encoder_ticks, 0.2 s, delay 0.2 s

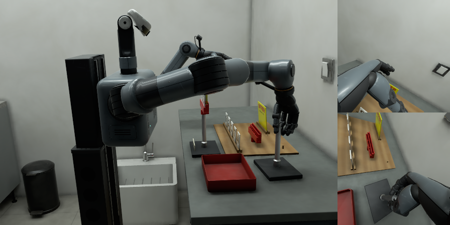R joints 101 51 -88 93 104 -68 17, 591 -47 1009, -27 -26 -93, 66 66 -37, 12, tips 17 32 123, 25 61 124, 6 61 124, -14 59 121. L joints -14 58 59 122 -100 77 -112, 442 391 1187, 59 -59 -55, -71 -71 0, 96, tips 17 13 122, 29 -106 124, 6 -107 125, -18 -107 121. Torso joints 603. Base. Camera 326 -1173 1384, -11 96 -26, 99 10 -5
3197,2626,1050,3111,3233,1273,2242,12,17,32,123,25,61,124,6,61,124,-14,59,121,1891,2710,2723,3437,915,2924,778,96,17,13,122,29,-106,124,6,-107,125,-18,-107,121,603,0,0,2048

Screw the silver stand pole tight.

3264,2634,963,3165,3158,1233,2865,0,19,49,117,24,52,121,6,56,122,-14,58,121,1892,2712,2721,3436,914,2924,779,96,17,13,122,29,-106,124,6,-107,125,-18,-107,121,602,0,0,2048
